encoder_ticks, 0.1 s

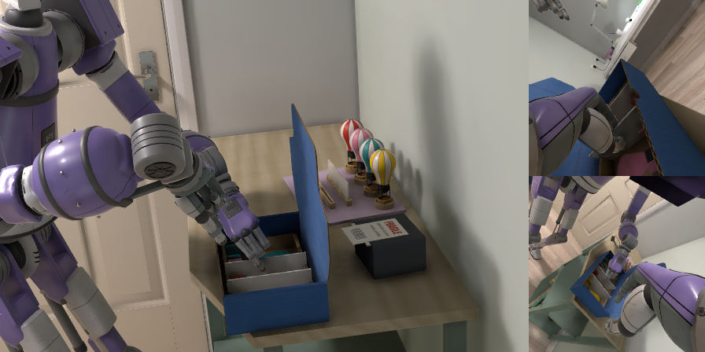R joints 71 54 -34 76 -74 95 74, 508 -301 271, 38 17 -91, -41 91 0, 18, tips 15 24 125, 15 70 126, 6 43 74, -10 40 66. L joints 36 21 -49 102 15 -47 -12, 471 -21 53, 44 4 -90, -46 87 -19, 3, tips 15 -33 124, 16 -61 125, 7 -42 69, -10 -41 62. Torso joints 498. Base. Camera 928 -1326 815, -29 88 -39, 96 28 -9
2857,2664,1658,2916,1204,3127,2892,18,15,24,125,15,70,126,6,43,74,-10,40,66,2463,2290,1485,3214,2213,1509,1912,3,15,-33,124,16,-61,125,7,-42,69,-10,-41,62,498,0,0,2048

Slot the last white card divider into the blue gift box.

2856,2664,1658,2916,1204,3126,2892,17,15,24,125,15,70,126,6,43,74,-10,40,66,2464,2291,1485,3215,2214,1508,1912,4,14,-33,124,15,-61,125,7,-43,73,-10,-41,65,498,0,0,2048
